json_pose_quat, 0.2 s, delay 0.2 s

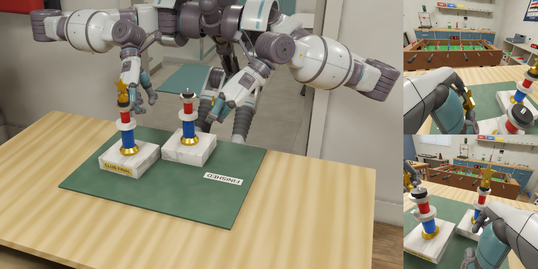R 673 -15 958, 0 41 -91, 100 1 0, 23, tips 24 28 133, 25 88 135, 9 55 93. L 747 224 1010, 3 -56 -83, -100 -7 1, 10, tips 24 -36 133, 26 -78 135, 9 -55 80. Camera 1710 580 1558, -80 -32 -51, -36 93 -1
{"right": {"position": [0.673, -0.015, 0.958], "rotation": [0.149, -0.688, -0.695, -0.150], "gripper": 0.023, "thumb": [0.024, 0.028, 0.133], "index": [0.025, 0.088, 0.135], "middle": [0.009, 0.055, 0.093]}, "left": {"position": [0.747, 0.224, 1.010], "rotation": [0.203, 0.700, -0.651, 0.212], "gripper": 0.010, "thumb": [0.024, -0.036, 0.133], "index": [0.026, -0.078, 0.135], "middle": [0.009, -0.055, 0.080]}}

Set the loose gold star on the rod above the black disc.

{"left": {"position": [0.710, 0.159, 1.080], "rotation": [0.196, 0.716, -0.635, 0.214], "gripper": 0.000, "thumb": [0.024, -0.041, 0.131], "index": [0.027, -0.072, 0.133], "middle": [0.009, -0.055, 0.079]}}
